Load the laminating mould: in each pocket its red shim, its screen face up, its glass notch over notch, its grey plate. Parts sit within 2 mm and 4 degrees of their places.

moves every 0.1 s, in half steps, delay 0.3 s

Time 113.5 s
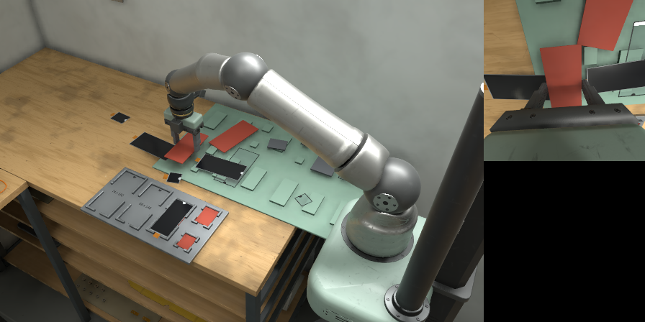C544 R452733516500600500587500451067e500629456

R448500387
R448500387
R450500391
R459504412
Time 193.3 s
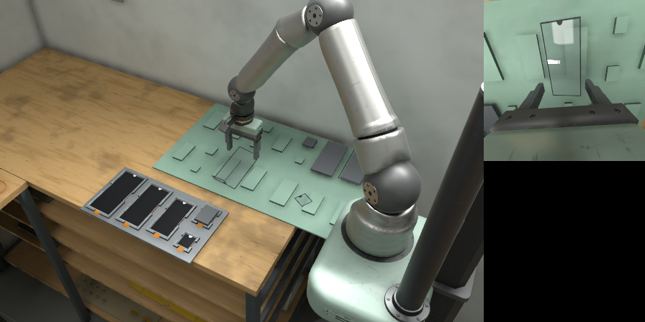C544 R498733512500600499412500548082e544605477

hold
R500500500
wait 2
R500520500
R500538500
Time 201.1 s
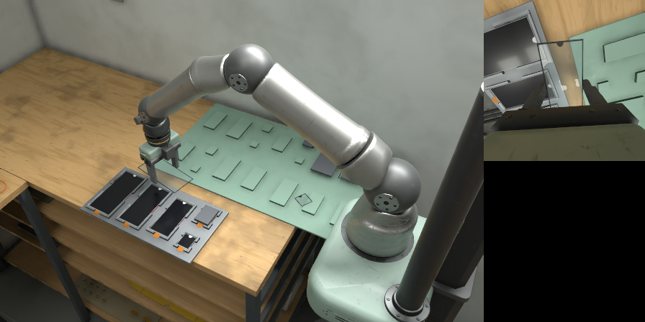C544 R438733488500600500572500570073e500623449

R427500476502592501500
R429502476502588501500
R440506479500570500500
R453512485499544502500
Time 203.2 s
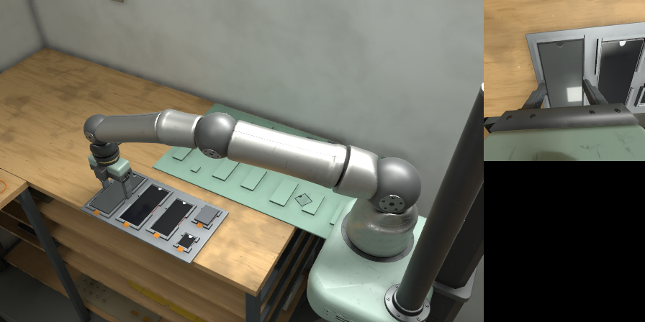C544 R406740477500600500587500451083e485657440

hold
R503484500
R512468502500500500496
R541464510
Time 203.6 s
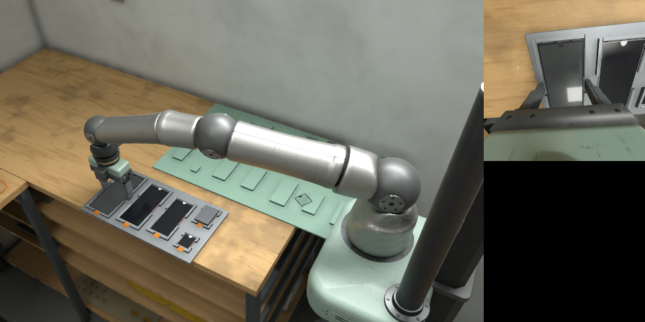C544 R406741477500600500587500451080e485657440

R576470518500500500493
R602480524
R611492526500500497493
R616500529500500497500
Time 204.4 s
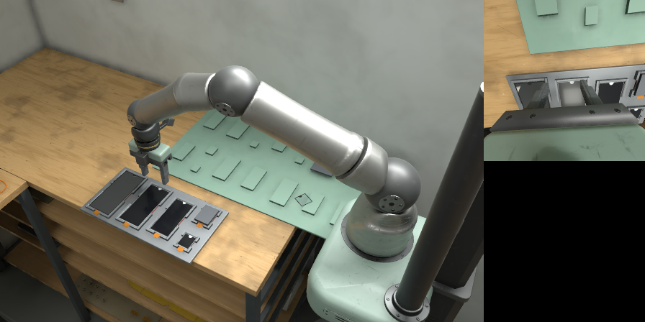C544 R440733486499600500587501451054e497622438

R616500529498500499494
R616498529
R615498527501500498495
R615498527
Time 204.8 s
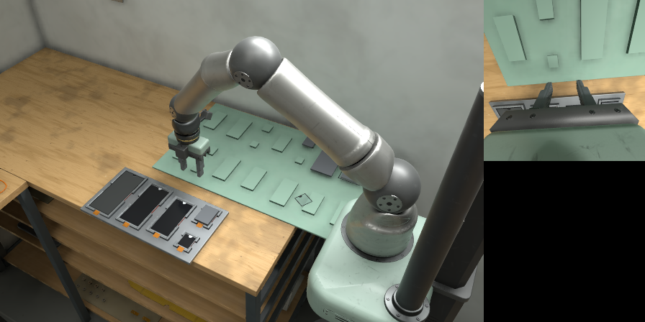C544 R466733492500600500587500451041e508610443

R615500527498500499496
R614500529
R614498529
R615498527
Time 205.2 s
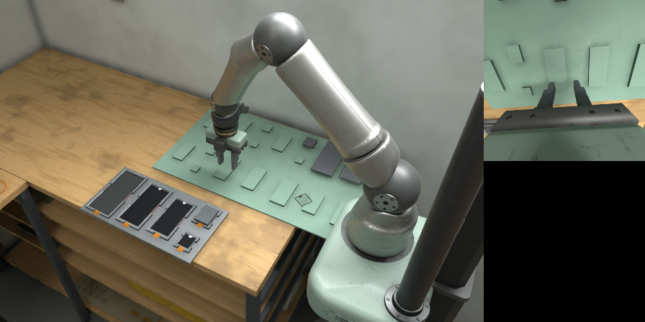C544 R489732497500600500587500451032e516604448

R616500529
R614500529
R608498527
R589498521
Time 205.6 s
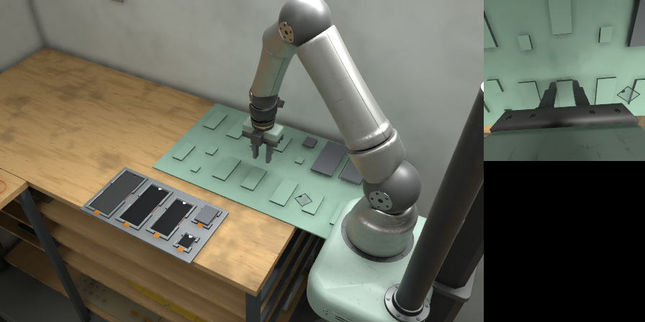C544 R518732504500600499587500451032e532597458

R564500517
R538500511
R522500505
hold
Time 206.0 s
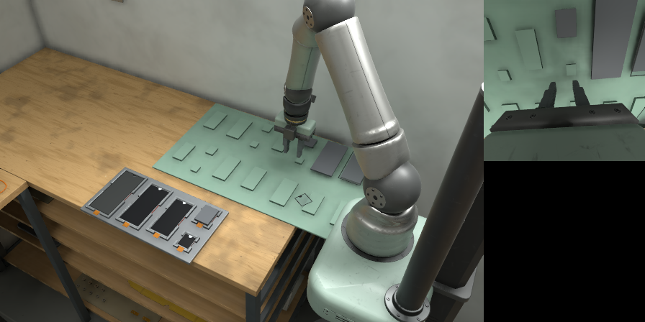C544 R537732509500600499587500451032e540595463

R502500501
hold
hold
R500520500
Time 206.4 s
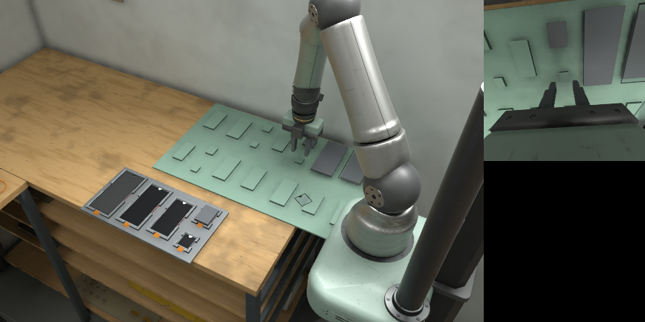C544 R541732510500600500587500451032e544595464

R500540500502500501500
R500542503
R500532500
R500522500
R500514500
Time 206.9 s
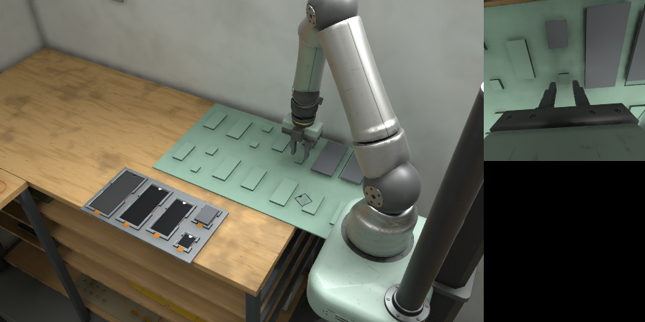C544 R541736510500600500587500451032e543598468

hold
hold
R500500500500500500481
hold
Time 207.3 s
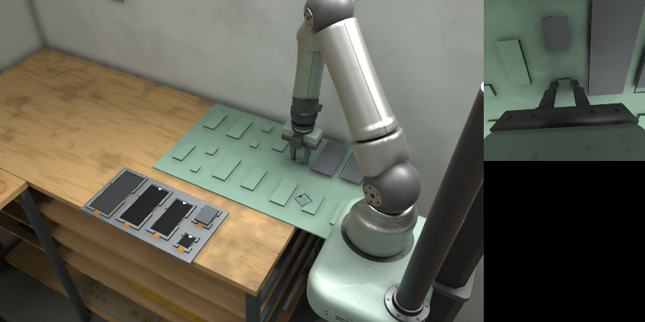C544 R541742510500600500587500451032e543601472

hold
hold
hold
hold
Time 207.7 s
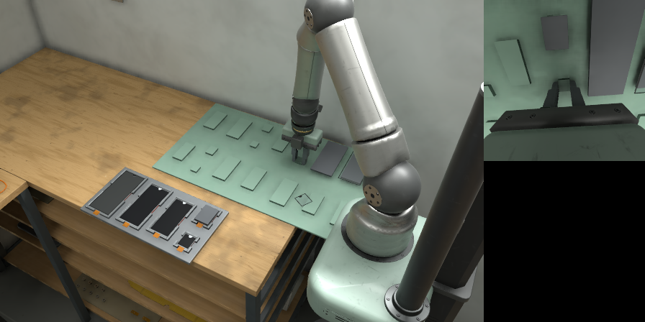C544 R541742510500600500587500451022e543601472

R496500502500502500500
R491500505500506500500
R486500507
R481500510
R468500517
R454500524
R446500528
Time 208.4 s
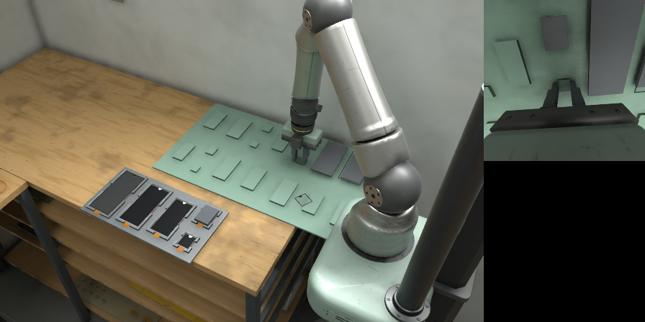C544 R541742510501600500587499451022e541601472

R439500533
R431500539
R427500541
R428500540
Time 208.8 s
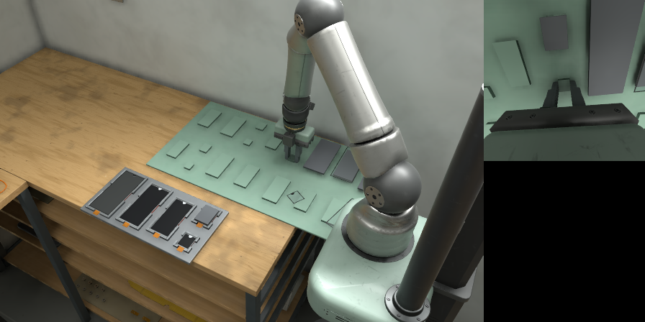C544 R534742513501600499587498450022e537604471

R428500540
R427500541
R426500540
R427500538
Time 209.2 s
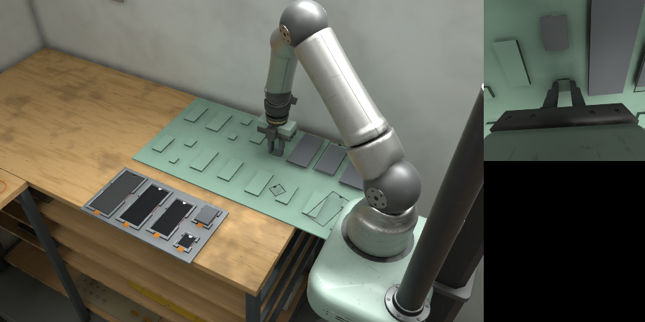C544 R520742521501600498587498450022e527610471

R427500538
R426500540
R426500540
R427500538
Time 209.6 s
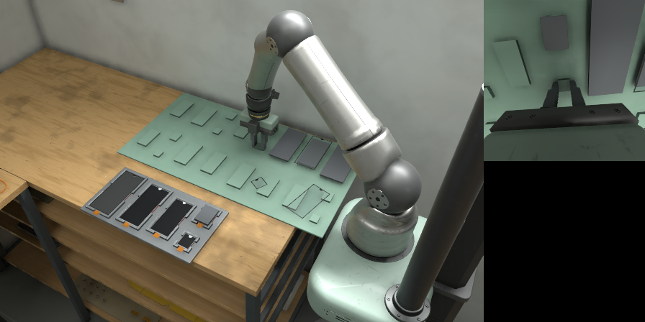C544 R508742528501600498587498450022e522615472

R427500538
R427500538
R428500537
R438500532
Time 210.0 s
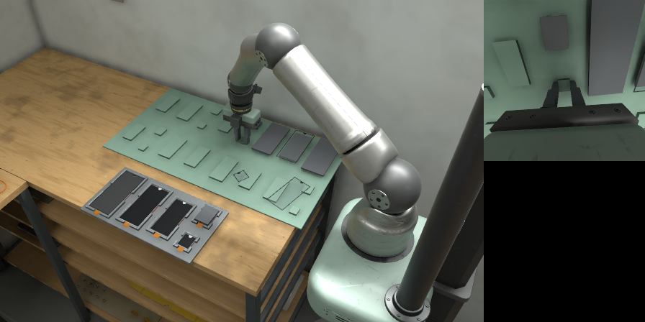C544 R493742536501600498587498450022e515625474

R447500526
R461500519
R473500514
R485500509503500503500
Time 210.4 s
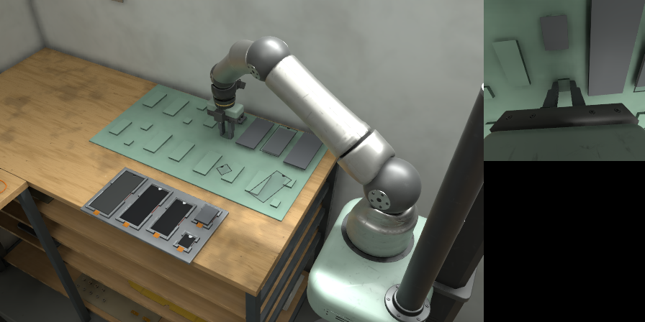C544 R482742542501600498587498450022e512631476

R493500502503496503510
R496500502503496503509
hold
hold
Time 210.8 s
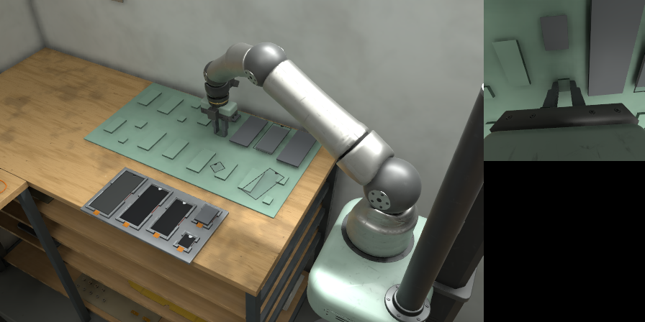C544 R478742544501600499587498451022e511635477

hold
hold
R501484498
R507468498500500500505
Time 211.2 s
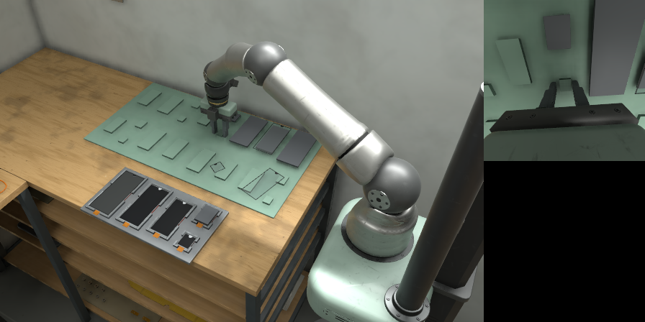C544 R478742544500600500588500452031e511634476

R532458490
R561460480500500500516
R586472475
R601488469500502500516
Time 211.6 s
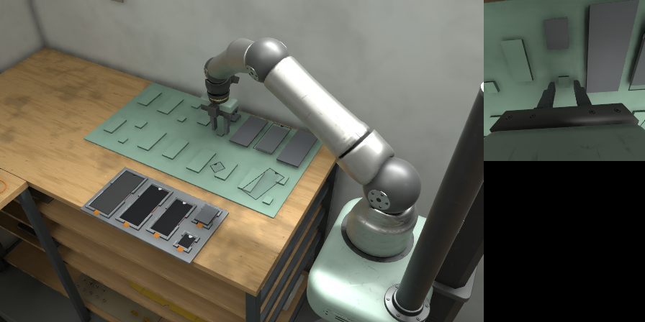C544 R479737544500600500588500452036e512631475

R608496467
R607496464498500499512
R607496464
R609496465500500500504
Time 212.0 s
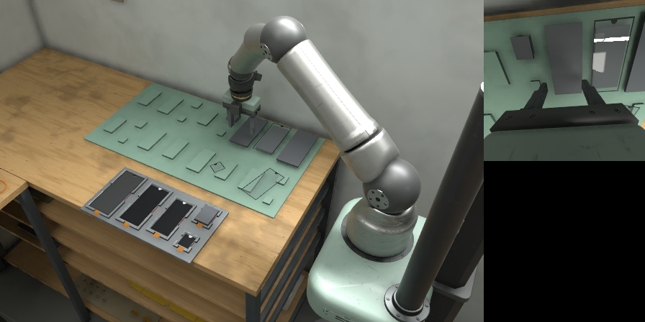C544 R499732538500600501587501451068e520617472

R606496466
R599496468
R578498474
R557500482
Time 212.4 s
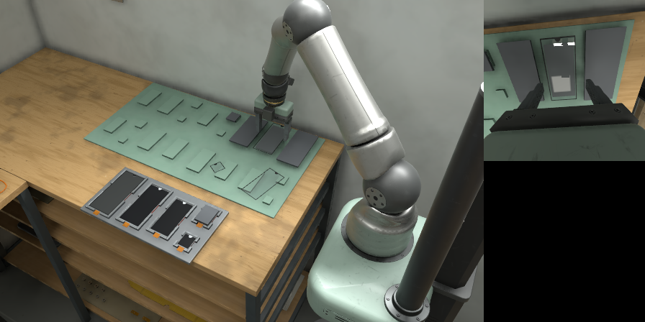C544 R524731530499600501587501451084e532606470

R535500490
R519500495
hold
hold
